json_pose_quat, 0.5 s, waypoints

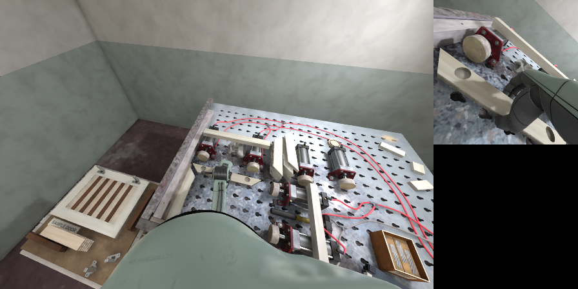R 530 -171 819, 0 0 -100, 86 -51 0, 48, tips 19 22 149, 30 90 150, 8 90 150, -14 52 68. Base. Head -15 50. Camera 105 -20 1655, 62 -17 -77, -26 -97 0
{"arm": {"position": [0.530, -0.171, 0.819], "rotation": [0.001, -0.870, -0.493, 0.002], "gripper": 0.048, "thumb": [0.019, 0.022, 0.149], "index": [0.030, 0.090, 0.150], "middle": [0.008, 0.090, 0.150], "ring": [-0.014, 0.052, 0.068]}, "base": [0.000, 0.000, 0.000], "head": [-0.262, 0.874]}

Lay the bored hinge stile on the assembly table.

{"arm": {"position": [0.530, -0.171, 0.822], "rotation": [-0.001, -0.871, -0.492, -0.001], "gripper": 0.053, "thumb": [0.019, 0.019, 0.149], "index": [0.031, 0.093, 0.150], "middle": [0.008, 0.093, 0.150]}}
